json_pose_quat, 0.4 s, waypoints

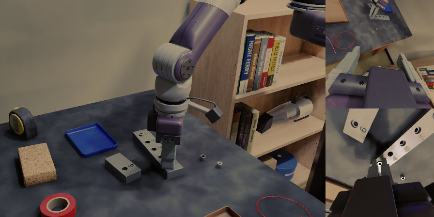R 607 -181 852, -1 0 -100, -77 -64 1, 11. L 363 64 1027, 42 -72 -55, -68 -65 33, 94. Camera 1071 252 1302, -63 -63 -46, -72 69 5
{"right": {"position": [0.607, -0.181, 0.852], "rotation": [0.004, 0.905, -0.425, -0.006], "gripper": 0.011}, "left": {"position": [0.363, 0.064, 1.027], "rotation": [0.316, 0.837, -0.274, 0.354], "gripper": 0.094}}

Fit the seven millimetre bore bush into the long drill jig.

{"right": {"position": [0.606, -0.182, 0.851], "rotation": [0.006, 0.905, -0.425, -0.006], "gripper": 0.000}, "left": {"rotation": [0.315, 0.837, -0.274, 0.354]}}
